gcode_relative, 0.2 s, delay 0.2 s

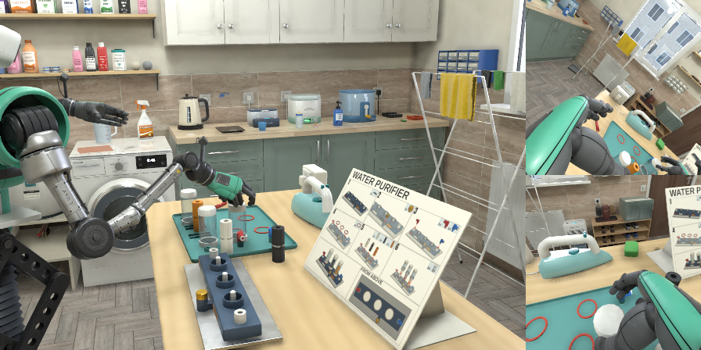R 524 -427 138, 58 23 -78, 37 -93 0, 66, tips 15 6 124, 24 87 125, 7 88 125, -10 40 66, -22 39 60. L 495 95 366, 1 -96 -27, -100 -4 8, 96, tips 15 12 123, 21 -106 124, 4 -106 125, -13 -107 122, -28 -104 102. Base. Camera -580 -1316 570, 79 56 -24, 58 -82 -2

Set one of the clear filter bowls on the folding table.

T1 G91 G1 X0.6 Y-0.1 Z-5.1 A0.0 B0.0 C0.0 S50.9
T1 M100 (thumb) 0.1 1.4 0.0
T1 M100 (index) 0.0 -2.6 0.0
T1 M100 (middle) 0.0 -2.7 0.0
